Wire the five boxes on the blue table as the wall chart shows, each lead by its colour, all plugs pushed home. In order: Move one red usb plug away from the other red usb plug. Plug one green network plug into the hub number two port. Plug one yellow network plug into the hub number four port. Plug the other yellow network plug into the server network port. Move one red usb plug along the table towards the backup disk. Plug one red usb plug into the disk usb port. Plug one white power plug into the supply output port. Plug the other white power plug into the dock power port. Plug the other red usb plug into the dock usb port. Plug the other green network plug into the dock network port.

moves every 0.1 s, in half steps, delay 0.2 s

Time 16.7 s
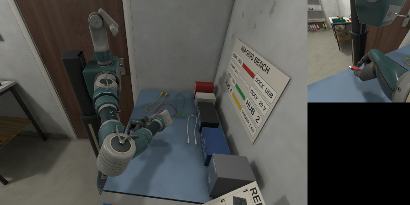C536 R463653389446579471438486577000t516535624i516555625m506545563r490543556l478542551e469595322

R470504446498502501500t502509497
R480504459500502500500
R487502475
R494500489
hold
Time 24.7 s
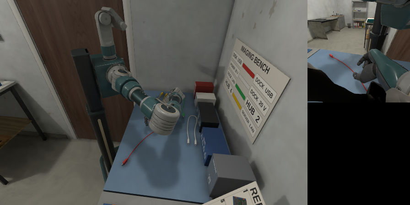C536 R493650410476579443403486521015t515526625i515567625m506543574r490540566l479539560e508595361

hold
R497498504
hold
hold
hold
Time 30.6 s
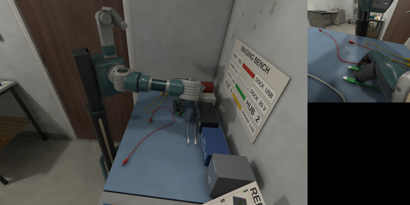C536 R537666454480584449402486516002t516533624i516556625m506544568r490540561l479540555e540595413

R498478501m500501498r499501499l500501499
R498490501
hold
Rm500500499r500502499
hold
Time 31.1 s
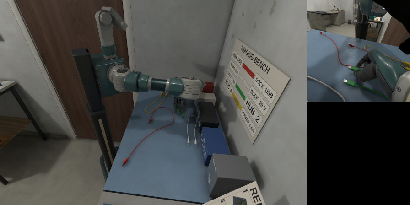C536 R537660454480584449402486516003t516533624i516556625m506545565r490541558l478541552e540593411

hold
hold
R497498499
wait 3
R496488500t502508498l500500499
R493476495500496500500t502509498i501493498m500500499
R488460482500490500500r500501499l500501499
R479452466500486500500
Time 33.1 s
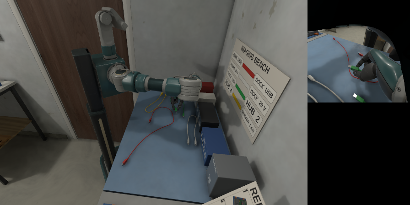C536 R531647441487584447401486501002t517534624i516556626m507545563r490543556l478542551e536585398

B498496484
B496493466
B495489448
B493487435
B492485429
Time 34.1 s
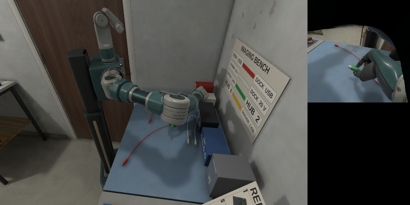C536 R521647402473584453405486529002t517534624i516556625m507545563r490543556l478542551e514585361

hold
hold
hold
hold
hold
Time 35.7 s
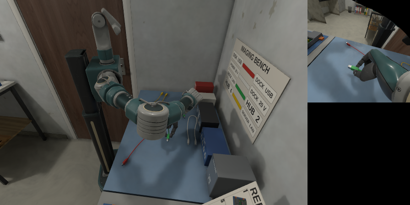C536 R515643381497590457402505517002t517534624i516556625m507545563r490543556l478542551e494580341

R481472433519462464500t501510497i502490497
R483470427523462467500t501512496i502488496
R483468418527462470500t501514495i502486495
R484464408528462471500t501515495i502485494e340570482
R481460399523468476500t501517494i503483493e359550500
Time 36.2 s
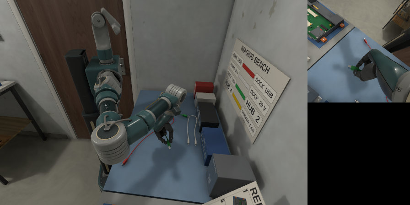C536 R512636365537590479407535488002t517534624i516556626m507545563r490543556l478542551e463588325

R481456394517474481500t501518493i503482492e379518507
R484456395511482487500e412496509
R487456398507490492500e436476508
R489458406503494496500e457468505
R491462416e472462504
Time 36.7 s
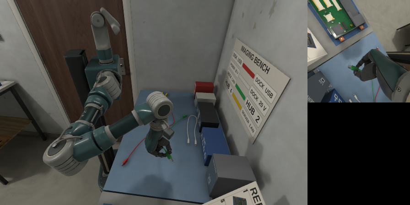C536 R509626341556583508421556475001t517535624i516556625m507545563r490543556l478542551e430598324

R492470431e483468502
R493474445
R495480457
R496486468t501512496i502488495
R498490480500500500500t500507498i501492498
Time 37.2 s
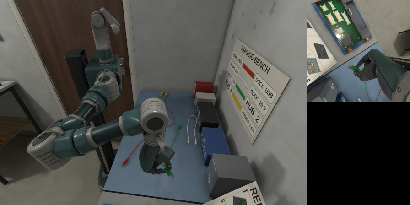C536 R507617321557582511422557474000t517535624i516556625m507545563r490543556l478542551e423590325

R499494489
R500496496t500507498
hold
Re483458507
hold
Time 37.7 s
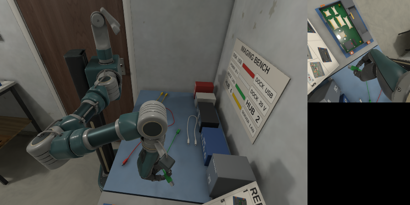C536 R506615315557582511422557474002t517534624i516557626m507545563r490543556l478542551e423590325

R497498504t501509497i502491496
Rt501508498i502492497
Ri501492497
hold
hold
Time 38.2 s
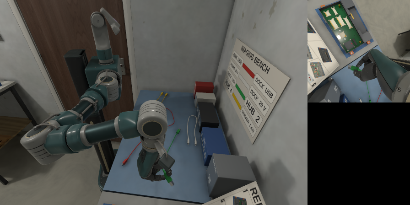C536 R506615315556582511422557474002t517534624i516557626m507545563r490543556l478542551e421585326

R500498504
R503498505
hold
hold
hold
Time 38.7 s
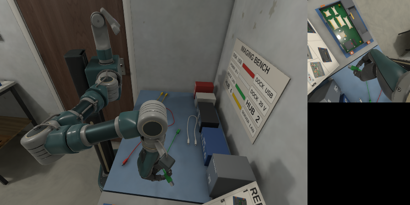C536 R506614315557582511422557474002t517534624i516557625m507545563r490543556l478542551e422585326

R499484503e498490501
R500470509t501509497i502491497e501478502
R511466533501494493500e497472504
R524478560504488486500e492466507
R534508579507482480500e481474508
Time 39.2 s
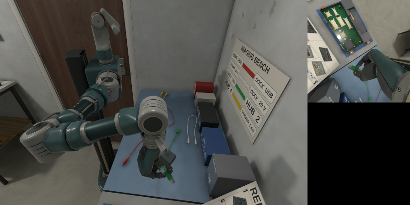C536 R507611316557582511423557474002t517534624i516557626m507545563r490543556l478542551e422583326

R536538587510480476500t501510497i501489496
R537558589512476473500t501512496i501487495
R538560586515474469500t501514495i502485494
R538560586517472468500t501516494i503483493
R539562588519472467500t502518493i504481492
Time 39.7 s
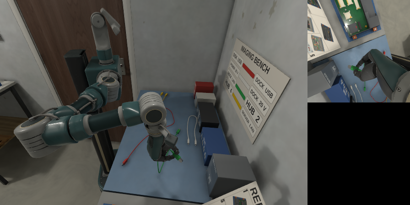C536 R516617336568568527440573467001t517534624i516556625m507545563r490543556l478542551e419579327

R539562588519470469500t502520492i504479491
R539562588522470470500e504528495
R541562587523470471500i497478490e516528491
R541562587524472473500t505519493i502479491e528526489
R542562586523472476500
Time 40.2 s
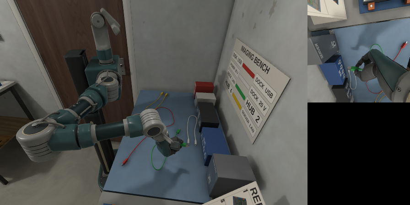C536 R526631359573542554470590470000t515536623i517556626m507545563r490543556l478542551e417584327

R542564586524474478500
R546574575521476480500
R545584562518480483500
R542584539514486488500
R534576520510492492500
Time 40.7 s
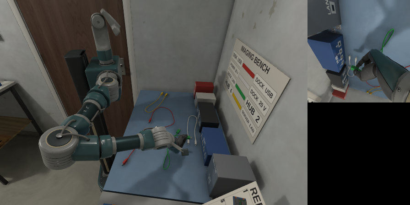C536 R536647379564516575493599485000t518535624i516556625m507545563r490543556l478542551e430589324

R520550507
R508526502
hold
R498502501t501514495i503486494
Rt500508498i501491497
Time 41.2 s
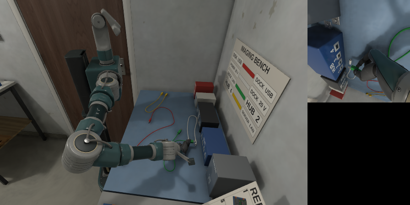C536 R542660383560508579499600491000t518535624i516556625m507545563r490543556l478542551e444592323

hold
hold
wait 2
R496498502
hold
hold
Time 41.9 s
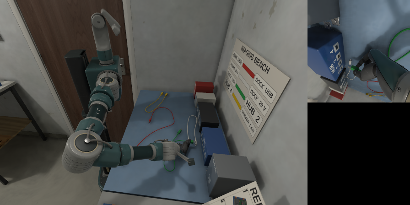C536 R542660383560508579498600491002t518534624i516556626m507545563r490543556l478542551e445592323

R497498504
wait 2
R506500503
R516502505499500498500
R530504504498500496500
R536504503498502496500
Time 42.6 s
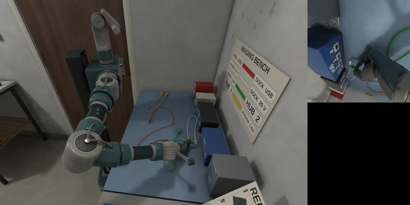C536 R543661383560508579498600491002t518534624i516556626m507545563r490543556l478542551e445592323

R529502503
R517500502
hold
hold
hold
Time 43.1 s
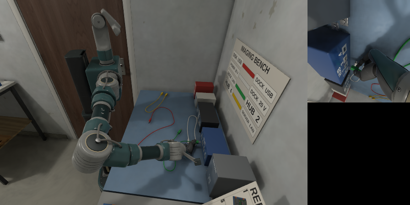C536 R550662384561508579500599490002t518534624i516556626m507545563r490543556l478542551e452593323

R504498503
R510498501
R512498500
R510498501
R506498503
R505498502
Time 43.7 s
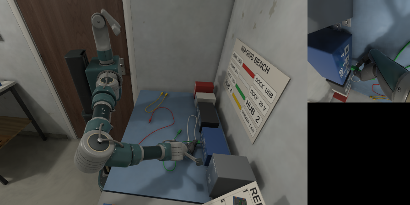C536 R551662383561508579500599490002t518534624i516556626m507545563r490543556l478542551e453593323

R509498500t500510496i502490496
R510496501t500512496i502487496
R508496502t501514495i502485494
R505496502t503516494i503483493
Rt504518494i504480492
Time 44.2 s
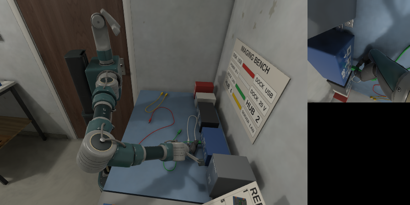C536 R553662383561508579500599490001t516535624i516557626m507545563r490543556l478542551e455593324

Rt504520493i504479491
Ri502478490
Ri499477489
hold
Rt505519492i503478490
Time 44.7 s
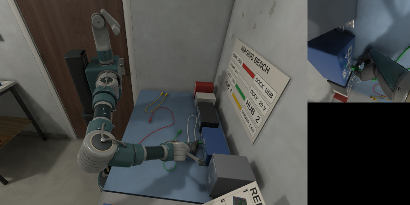C536 R554662383561508579500599490000t516536623i518557626m507545563r490543556l478542551e455593324

Rt506527487i506471485
Rt507530485i507468482
R502496504501500502500t507531485i507466482
R504494503504500503500
R506494503504502503500
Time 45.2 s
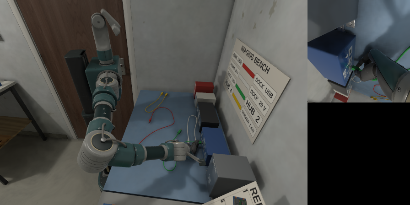C536 R554662383561508579500599490000t515536623i516556626m507545563r490543556l478542551e455593324

R511494503504502503500
R513494502502502504500i507467481
R514494501502500504500
R517494502504500503500
R519492501504502503500
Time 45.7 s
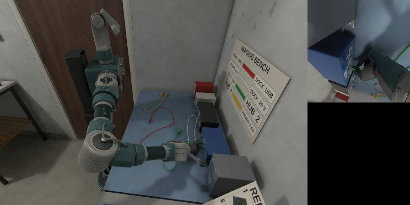C536 R554661383561508579497600492000t515536623i516556626m507545563r490543556l478542551e456593324

R520492503504502503500
R522490502504502503500
R526490502503502501500
R526490502503502501500t505530485i507465480
R529490503503502501500
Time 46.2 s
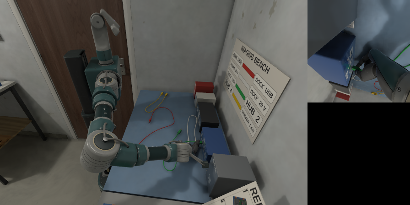C536 R555661383561509579492600495000t513537623i516557626m507545563r490543556l478542551e458594324

R524490503
R524490503
hold
hold
hold
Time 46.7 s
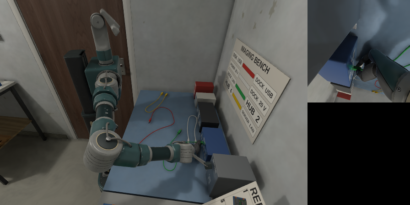C536 R557661382561509579490599497000t509539622i516558626m507545563r490543556l478542551e460594325

R506492506t506516494i504478491
R495492507t500501500i500498500
R495492507t500499500i500501500
R497492506t499498500
R493492504t500498500i500500499
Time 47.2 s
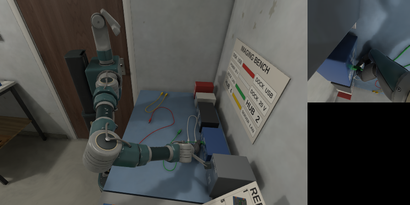C536 R557661382561508579491599497000t509538622i515561627m507545563r490543556l478542551e459594324

R487488493t500497500i500500499
R470476478t502493501i500504498m500500502r500499502l500499501
R458458464t504493502i500502498m500499507r500498506l501498505
R458430468t504494502m500500506r500499504l500499503
R471412484t504497502i500499500m500500504r500497504l501499505
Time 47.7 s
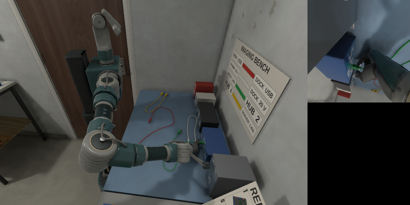C536 R554658380561508579491600497008t510533622i515568626m507545564r490542557l478541552e455593324

R486422496i500498500m500500502r500498504l500499504
R494448501m500500502
R499476503t501500500m500500502l500499502
Rm500500502r500500502
R499498503m500500502l501500501
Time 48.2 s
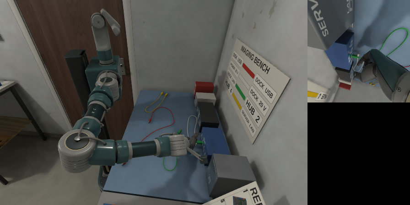C536 R548641376561508578491600497011t515529625i515566625m507544570r490539564l478539558e442591323

Rm499500502r500501501
Rm499500502r500501501
B497499503
Rm500500502 B488495512
B475488526
B462481540
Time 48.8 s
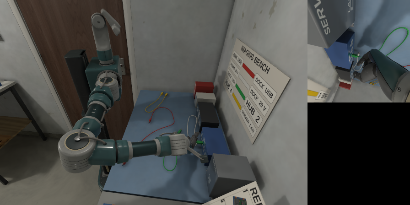C536 R548641377561508579491600497011t515529624i515566625m506544573r490540566l479539560e442591323

B451475550
B444471557
B441469560
B443470560
B447472556
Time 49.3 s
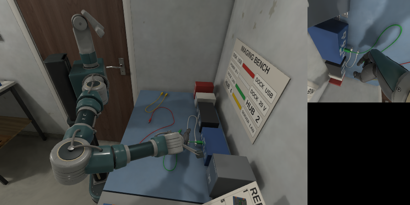C536 R538641382548508587492600496011t515529624i515566625m506544574r490540566l479539560e441591314

B454476549
B464481538
B476488525
hold
hold
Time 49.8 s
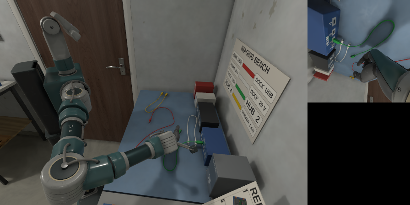C536 R526641386532508594493600494011t515529624i515566625m506544574r490540566l479539560e443591302

hold
hold
hold
hold
hold
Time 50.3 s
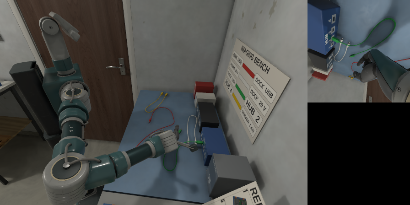C536 R526641388532508595493600494011t515529624i515566625m506544574r490540566l479539560e444591301

hold
hold
R496496518496498497500t500497500i500502500
R493494541491496496500
R488492577481490494500
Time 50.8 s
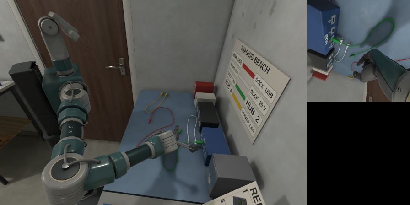C536 R526641387532508595493600494011t515529624i515566625m506544574r490540566l479539560e443591301

R487490605472484490500
R486488624462478484500
R484488629457476480500
R484486625454474478500
R486488620453474473500e614496593
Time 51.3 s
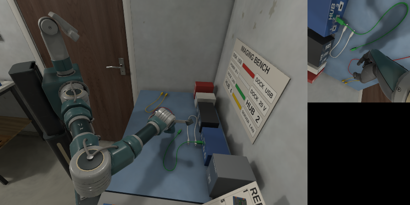C536 R523640410521527594504596472015t515526624i516567625m506544575r490540566l479539560e457592307

R486490612454474470500e607486604
R482492610458474468500
R482494608459474467500
R483494607461474466500e575478632
R483496607462474464500e562472639
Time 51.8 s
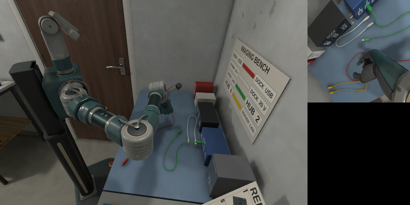C536 R519639438511557581535574443015t515526624i516567625m506544575r490540566l479539560e484590332

R483498607464474463500e549472640
R482502608465474460500
R481506611466474459500
R478514614470474457500
R478520619472474456500
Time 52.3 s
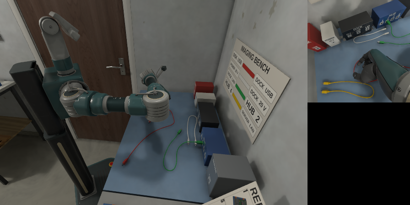C536 R516639464516577562568538437015t515526624i516567625m506544575r490540566l479539560e499584367

R481532620476476456500
R484544621478478460500
R495556608484480466500
R504562591487484473500
R509546554496492484500
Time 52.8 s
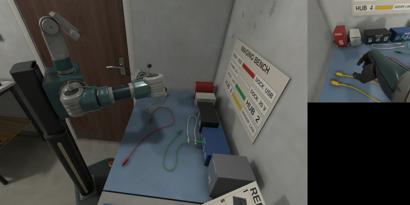C536 R512647494532581549586496449015t515526624i516567625m506544575r490540566l479539560e497585405

R504526525499498494500
R502508504
hold
hold
hold
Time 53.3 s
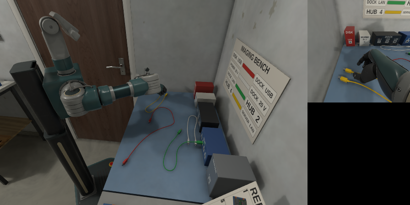C536 R514655504538579548588486454015t515526624i516567625m506544575r490540566l479539560e492591419

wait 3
R499500498
hold
R499500498
hold
hold
R504506507
R510514515
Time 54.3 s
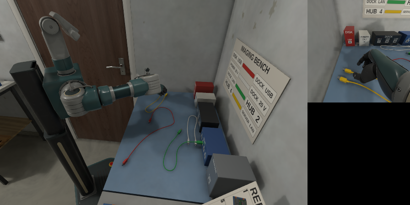C536 R514655503538579548588486454015t515526624i516567625m506544575r490540566l479539560e493591418

R519528526
R524540532
R523548529
R517544523
R509532513
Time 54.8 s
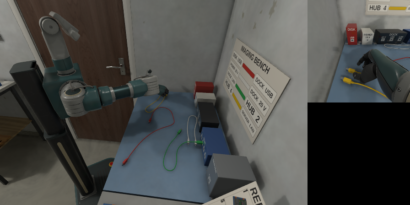C536 R519662509538579548588486454015t515526624i516567625m506544575r490540566l479539560e491595422

R503518505500502500500
hold
hold
hold
R498502501t499505500i500496500
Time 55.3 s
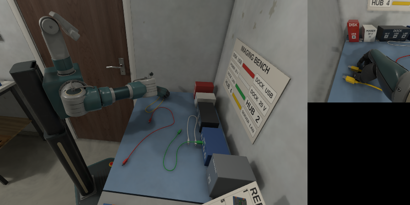C536 R521667511538579548587486453014t516527624i516567625m506544575r490540566l479539560e488600425

R498504501
Rt499505500
Rt498504500i500496500
R499502498t498504500i500496500
Rt498504500i500496500
Rt498504500i500496500
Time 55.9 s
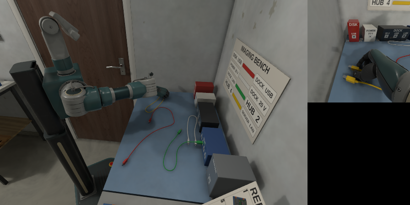C536 R520668511538579548587486453006t517532624i516562625m506544575r490540566l479539560e488600425

Rt498504500i500496500
Rt498502499i500498499
Rt498508497i501492497m500500498r500500498l500500499
Rt499514495i502487495m500500497r500500497l500500497
Rt500516494i503485495
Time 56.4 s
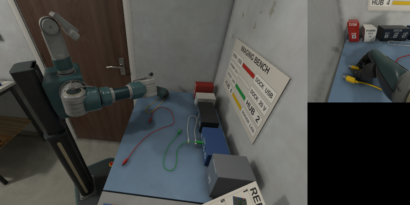C536 R521668511538579548587486453002t517535625i516559625m506544575r490540566l479539560e488600425

Rt500516494m500500497r500500497l501500497
R499498498m500500497r500500497l501501498
R497492499t499510497i501490496m500500497l501501498
R497484499t499505499i500493498m500500497r500500497l500500498
R498476501m500500497l500500498
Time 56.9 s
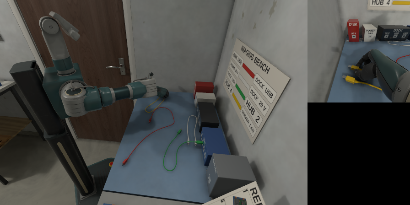C536 R521668511538579548587486453000t517537624i517559625m506544570r490540561l479540555e488600425

R498470501t501507498m500500497r500501497l500500498
R498466501i501494498m500500497l500501498
R497472499
R497484499m500500498r499501499l500501499
hold
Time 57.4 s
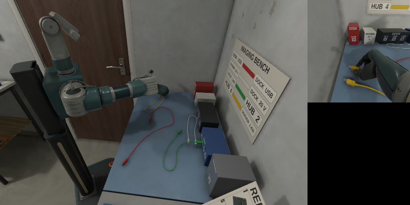C536 R521662511538579548587486453001t516536624i516558625m506544565r491541558l479540552e489596424

hold
R499484498
R500466491t501508497i500493497r500501499
R502442467504506507500m500501499
R504430441508512514500i501493498l500501499
R509434416512518521500t501509498i501492498r500501499
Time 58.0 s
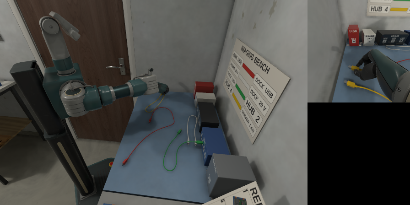C536 R521658510538579548587486453001t516536624i516559625m506544564r490542557l478541552e490593423

R511448398512520523500t502511497i502490497
R512464389516522525500t502513496i502487496
R512472384519524526500t502514495i502486495
R513480381523528529500t502516494i503484494
R513486381523530530500t502518493i503482493
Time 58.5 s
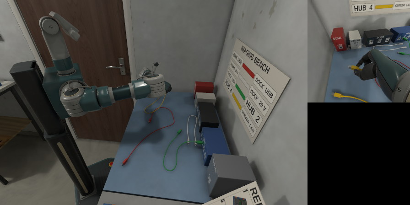C536 R523644490532580550580505441000t517537624i516559625m506545563r490543556l478542551e498585402

R511492382526530531500e499506368
R511494382530532529500e488508365
R511494382533532527500e476512365
R509498383532532526500
R509500383534532525500t501512496i502488496m500500499
